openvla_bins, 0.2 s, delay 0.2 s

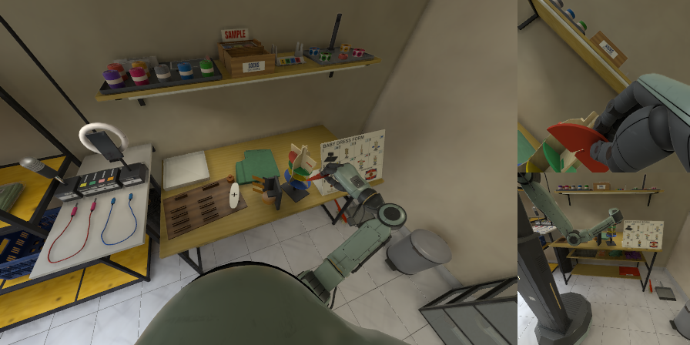R 284 11 725, -25 -11 96, -40 -90 -20, 0, tips 21 47 148, 31 65 149, 10 63 149, -14 52 68. Base. Head -11 48. Camera 1663, 0 -67 -74

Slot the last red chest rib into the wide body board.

128 123 133 129 128 128 0 128 128 128 128 128 128 128 128 128 128 128 128 128 128 128 128 128
